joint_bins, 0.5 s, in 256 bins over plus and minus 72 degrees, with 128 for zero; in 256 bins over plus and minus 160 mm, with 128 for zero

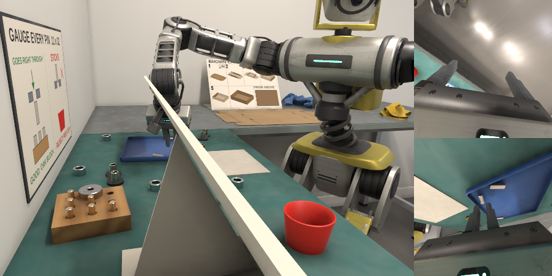R joints 111 45 -129 101 -75 94 7, 371 -307 848, -38 -32 -87, 65 -76 0, 15. L joints 38 106 -32 112 105 -92 13, 303 463 960, 0 0 -100, 0 100 0, 110. Torso joints 332. Base. Camera 882 324 1096, -69 -67 -28, -70 71 3

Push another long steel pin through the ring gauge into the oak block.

120 128 131 126 123 125 130 34 128 128 128 128 128 128 128 255 128 128 128 128
